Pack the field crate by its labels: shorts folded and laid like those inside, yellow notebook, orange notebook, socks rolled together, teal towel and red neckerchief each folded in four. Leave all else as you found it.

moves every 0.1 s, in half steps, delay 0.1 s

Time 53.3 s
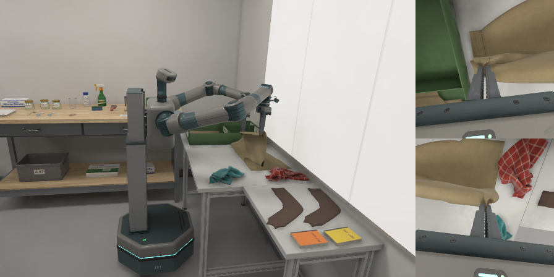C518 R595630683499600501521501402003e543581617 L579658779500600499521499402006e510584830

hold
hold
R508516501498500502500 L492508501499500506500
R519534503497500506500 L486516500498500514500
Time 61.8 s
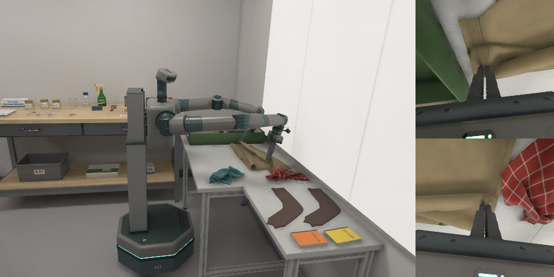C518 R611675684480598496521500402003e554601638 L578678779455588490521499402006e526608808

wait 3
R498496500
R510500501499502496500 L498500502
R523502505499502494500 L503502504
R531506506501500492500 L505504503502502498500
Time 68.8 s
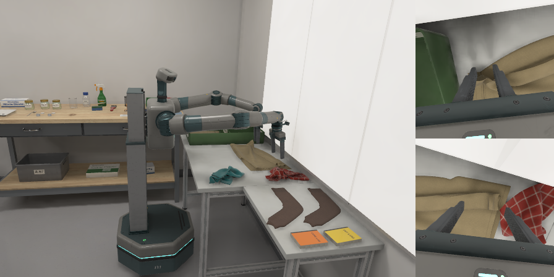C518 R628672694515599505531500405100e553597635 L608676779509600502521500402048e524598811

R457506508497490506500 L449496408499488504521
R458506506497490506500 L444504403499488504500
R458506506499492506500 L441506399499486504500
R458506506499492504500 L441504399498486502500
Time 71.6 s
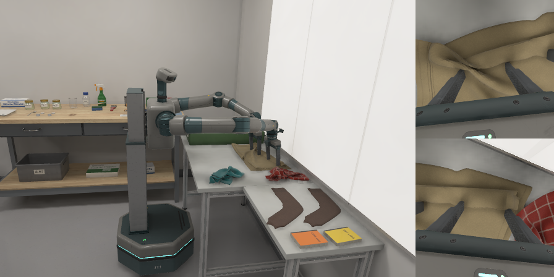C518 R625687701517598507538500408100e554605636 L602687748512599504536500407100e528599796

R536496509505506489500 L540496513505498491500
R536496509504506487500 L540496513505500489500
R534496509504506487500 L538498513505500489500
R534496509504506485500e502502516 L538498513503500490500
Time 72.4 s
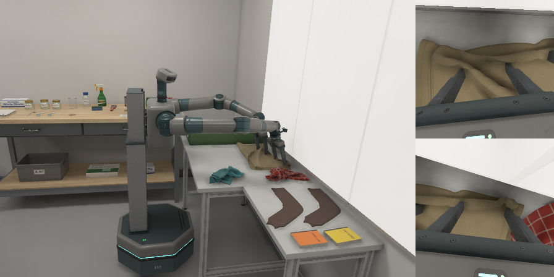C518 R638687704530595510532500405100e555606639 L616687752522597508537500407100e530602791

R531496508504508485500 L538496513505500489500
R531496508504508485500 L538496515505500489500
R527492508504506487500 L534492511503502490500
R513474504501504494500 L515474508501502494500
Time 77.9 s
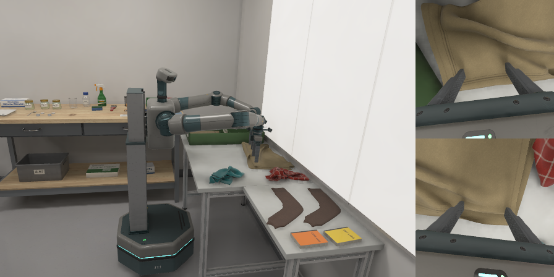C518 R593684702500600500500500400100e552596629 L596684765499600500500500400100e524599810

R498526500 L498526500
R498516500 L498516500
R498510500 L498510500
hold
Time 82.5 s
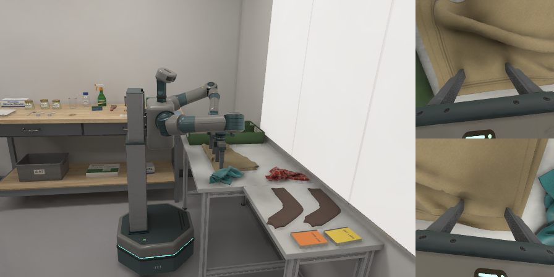C518 R531689686500600500521500402100e542594606 L521689748501600500520500402100e514585824

hold
hold
R500474500500500498500 L499474504500500498500
R506448499499500496500 L501448510
R510424501501500494500 L504424516499500496500e466446519
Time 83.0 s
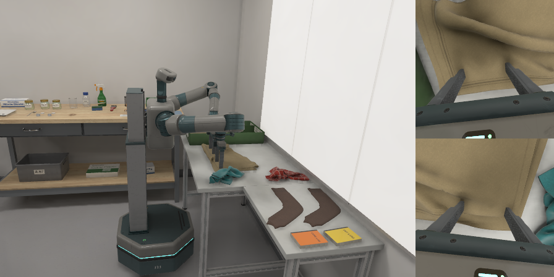C518 R531688685501600500521500402100e542594606 L521687749501600500520500402100e514584824

R510414503501500494500 L506416517501500494500e462442519
R512414502501500494500 L506414517501500494500e462444515
R518416501501500496460 L511418519501500494460
R545422502499500496460 L534424528501500496460
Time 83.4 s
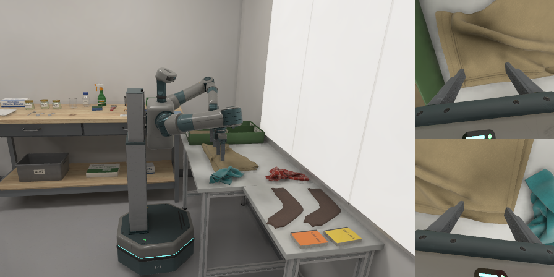C518 R533674686504600501521500402100e539586604 L522674751504600501520500402097e508575828

R575430502500500498460 L560432538500500498468
R597436502500500500486e490480497 L579438547
R607438503e494482503 L588438552
R607438503 L590438552
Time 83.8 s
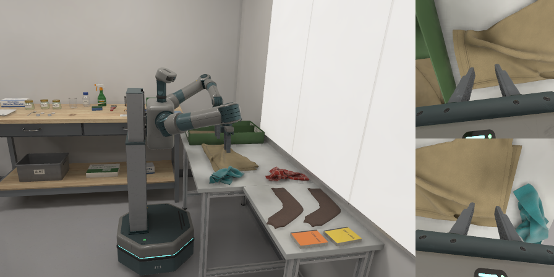C518 R545663686505600501521500402050e535581602 L532663757505600500520499402050e502571833

R607436501 L590438552
R607436501 L590440552e494494503
R603442502 L586442549
R573458502 L560458536
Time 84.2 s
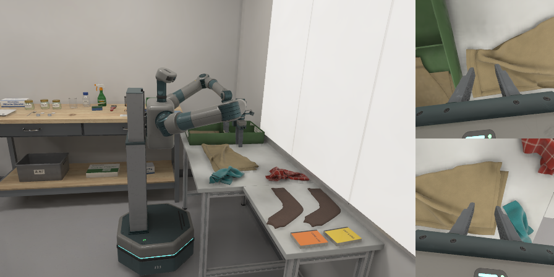C518 R566651686504600501521501402050e536578604 L549651767505600500520499402050e499570836

R538478501 L531476520
hold
R500496500
hold
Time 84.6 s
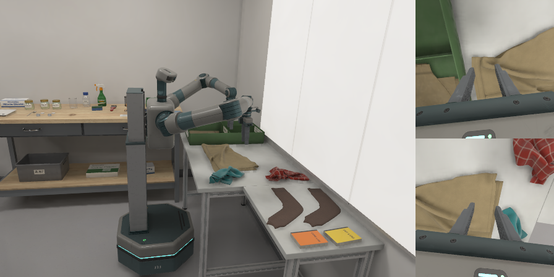C518 R571649686505600501521500402050e536577606 L553649769505600500520499402050e499569836

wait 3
L498500498
hold
hold
L500500500
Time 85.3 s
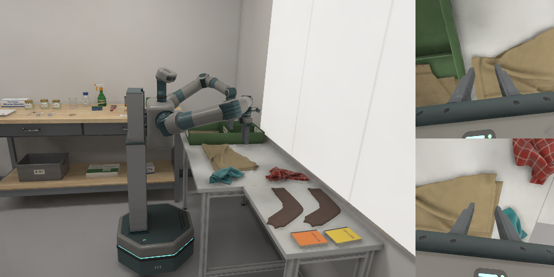C518 R571649686505600501521500402050e536577606 L553649769505600501520500402050e499569836

hold
hold
hold
B496500500
B483500500
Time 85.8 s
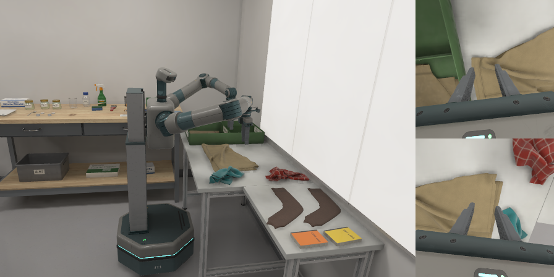C518 R571649686505600501521500402050e536577606 L554649769505600501520500402050e499569835

B467500500
B455500500
B450500500
B453500500
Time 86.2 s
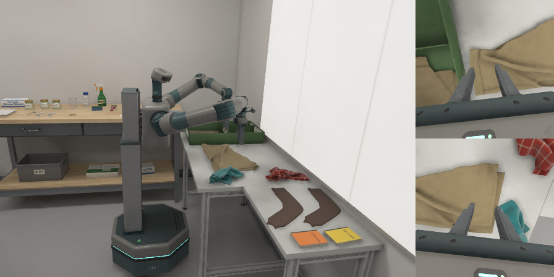C518 R560649683505600501521500402050e525577603 L542649766505600501520500402050e487569833

B465501500
B482501500
hold
hold
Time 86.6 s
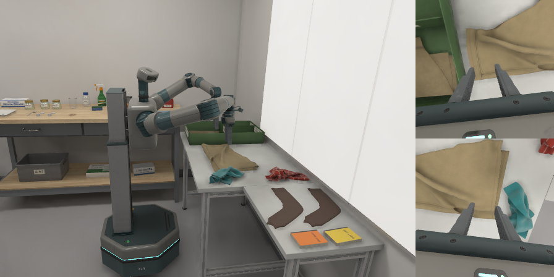C518 R543648680505600501521500402050e510578601 L526648763506600501520500402050e473570830

hold
hold
hold
hold
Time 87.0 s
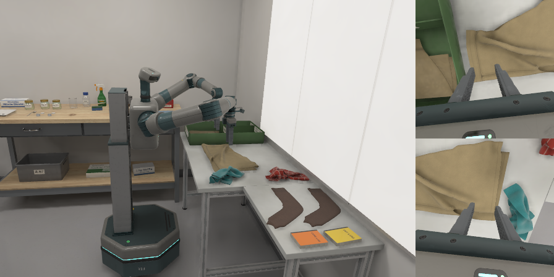C518 R545649680505600501521500402050e510577600 L528649764505600501520500402050e473569830

hold
hold
hold
hold
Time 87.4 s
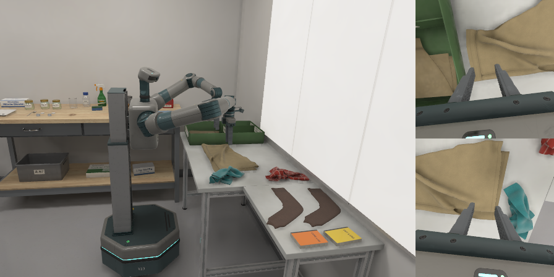C518 R545649680505600501521500402050e510577600 L527649764505600501520500402050e473569830

R527516506 L513516506
R559536514500500502500 L530536514500500502500
R585554518 L543554518
R594560521498500502500 L547560520499500504500
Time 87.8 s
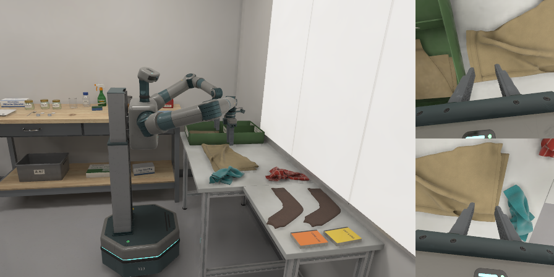C518 R548651681505600501521500402050e512579602 L529651764505600501520500402050e474571830

R592558521498500502500e539538559 L547560520
R590556522e537536563 L545558520
R592556519500500500500e537540565 L545558520500500502500
R592558519500500500500e538548569 L545556520
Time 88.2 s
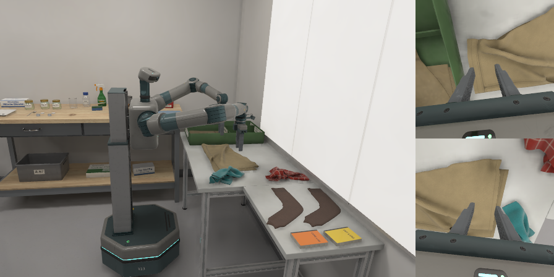C518 R566662685502600501521500402050e520587614 L538662768503600500520500402050e480580829

R594560519500500500500e537550576 L547558520500500502500
R594560521500500500500e536552584 L547558520
R592558521498500500500 L547558520500500502500
R588556520 L543556518
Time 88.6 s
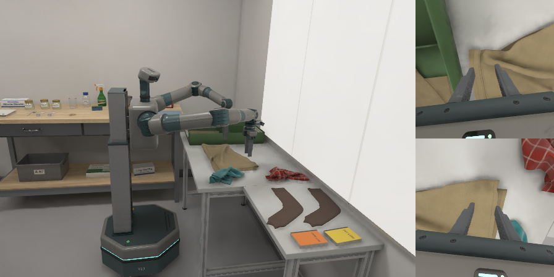C518 R580671687500600501521500402050e524593623 L546671770501600500520500402050e483586827

R560554514 L530554512
R533552507500500498500 L517550506e516530488
R510550503 L505548503
R500548500 L498544500
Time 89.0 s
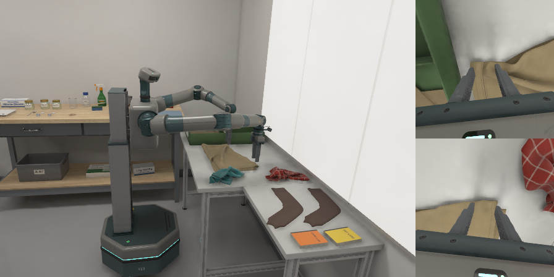C518 R591681690499600500521500402050e528601634 L552681773500600500520500402050e487592824

R498540500 L498538500
R498528500 L498528500
R500518500 L500518500
R498514500 L498514500
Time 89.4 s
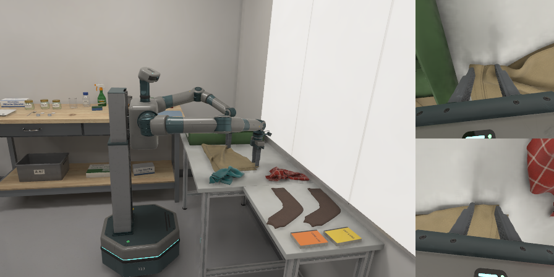C518 R592688690500600500521500402050e529605634 L552688773500600500520500402050e488596824

R498510498 L498510498
hold
hold
R498500500500500500494 L498502500498500500495
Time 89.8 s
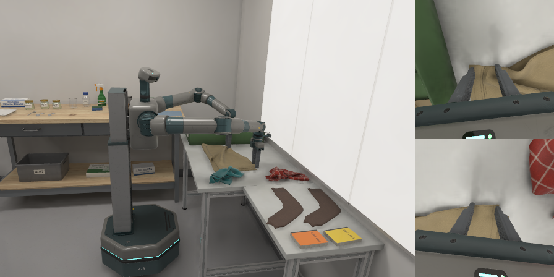C518 R592690690500600500521500402050e529606634 L552689773500600500520500402050e488597824

hold
hold
L498502500500500500497
hold
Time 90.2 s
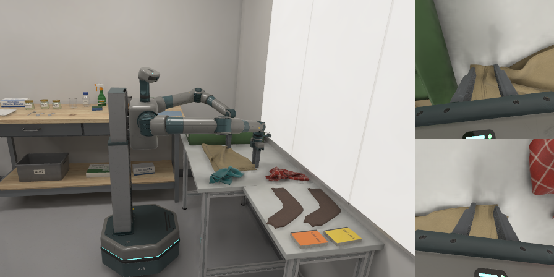C518 R592690690500600500521500402044e529606634 L552689773500600500520500402045e488597824

hold
R498502500500500500495 L498502500500500500497
hold
hold
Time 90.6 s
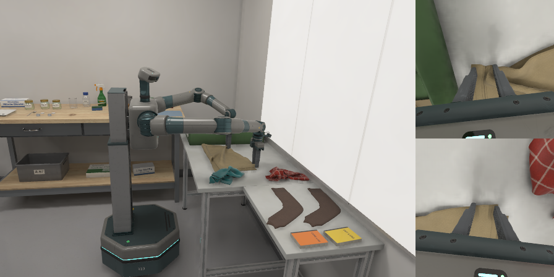C518 R592690690500600500521500402044e529606634 L552689773500600500520500402039e488597824

hold
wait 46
R498500498502500500494 L498502498500500500494
hold
R498502498
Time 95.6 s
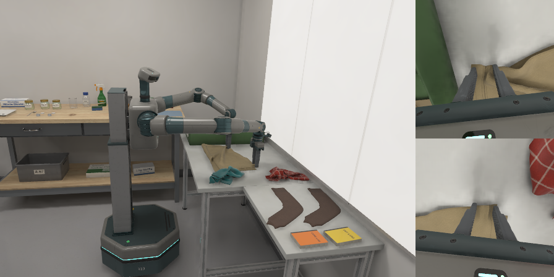C518 R592690690500600500521500402033e529606634 L552689773500600500520500402033e488597824

hold
R498502500500500500495 L498502500500500500495
hold
L498502500500500500497
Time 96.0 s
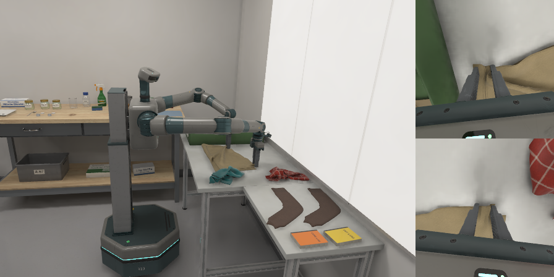C518 R592690690500600500521500402029e529606634 L552689773500600500520500402029e488597824

hold
hold
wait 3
L498502500500500500503
hold
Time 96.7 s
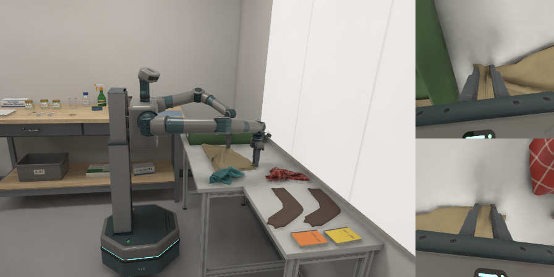C518 R592690690500600500521500402029e529607634 L552689773500600500520500402026e488597824

L498502500500500500497
hold
hold
hold
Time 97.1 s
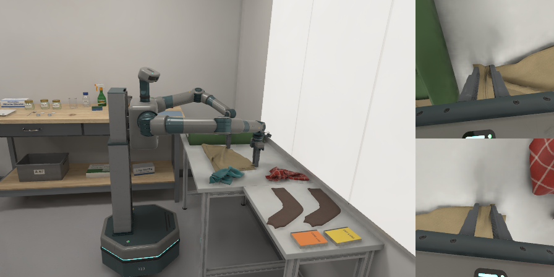C518 R592690690500600500521500402029e529607634 L552689773500600500521500402027e488597824

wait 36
R498502500500500500494 L498502498500500500496
hold
hold
hold
R498502498500500500495 L498502500498500500494
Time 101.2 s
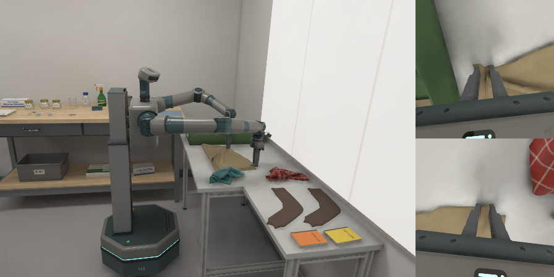C518 R592690690500600500521500402023e529607634 L552689773500600500521500402023e488597824

hold
R498502498500500500497 L498504500
hold
R498502498500502500497 L498504500500500500495
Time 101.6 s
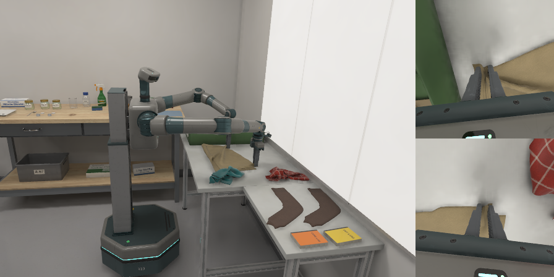C518 R592690690500600500521500402015e529607634 L552689773500600500521500402018e488597824

hold
R498504500500500500497 L498504500500500500497
hold
R498504498500500500495 L496504503500500500494
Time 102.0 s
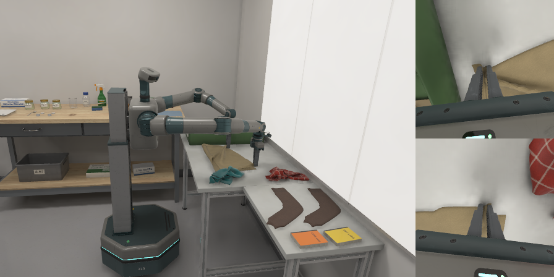C518 R592690690500600500521500402010e529607634 L552689773500600500521500402011e488597824

R498504498500500500495 L496504503502500500494
hold
R498504498
L496506501500500500500
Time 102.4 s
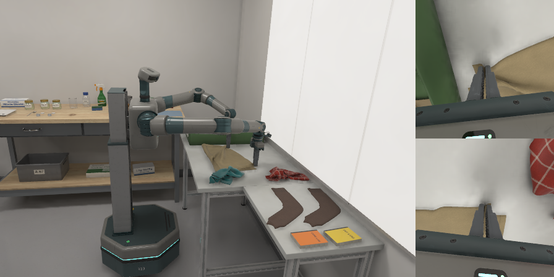C518 R592690690500600501521501402006e529607634 L552689773500600500521500402006e488597824

R498504498498500500490 L496506501500500500490
hold
hold
hold
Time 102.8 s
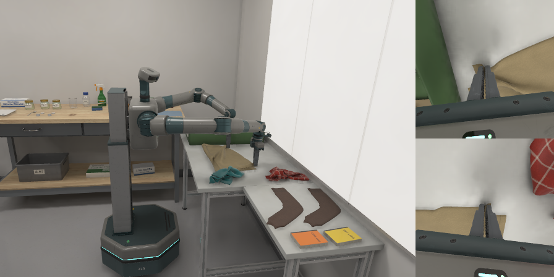C518 R592690690500600500521500402005e529607634 L552689773501600500521500402005e488597824

R485478492e497482490 L486490500
R470450488e490462471 L473474498
R460426485e487448462 L463458497
R453414484e485446462 L457448496
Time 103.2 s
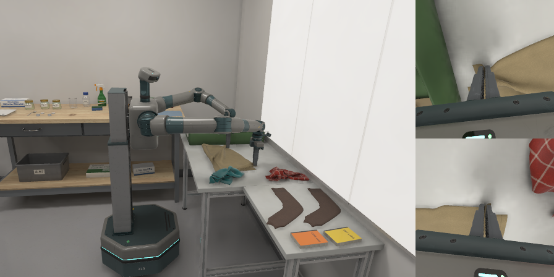C518 R590688690500600500521500402005e528604632 L551688772501600500521500402005e487596825

R451412485 L457444496
R451414485 L457448496
R435410481 L449448495e480464513
R418404477 L436450491e476462515
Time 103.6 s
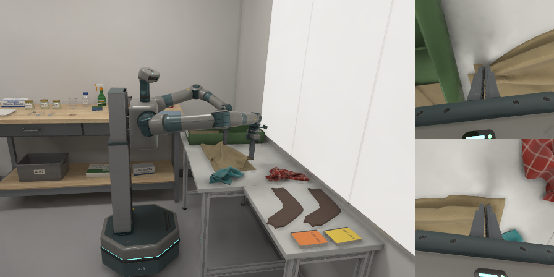C518 R583674688500600500521500402005e525595625 L544680771501600500521499402005e483590828

R401400471 L426448488e471462520
R395398470 L421448487e471466520
R395398470 L422448489e470464518
R395400470 L422450489e470464516
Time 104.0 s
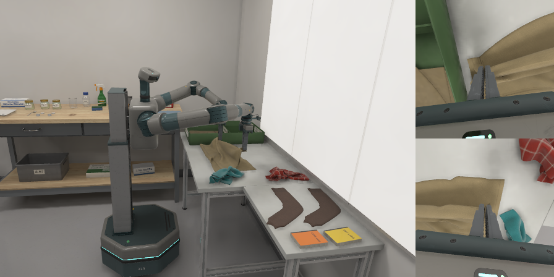C518 R566656684501600501521500402005e517583611 L532671769501600500521499402005e477582833

R395400470 L422450489e470464514
R395402470 L422450489e470466514
R397414472 L424458489e473470512
R401430473 L428466490
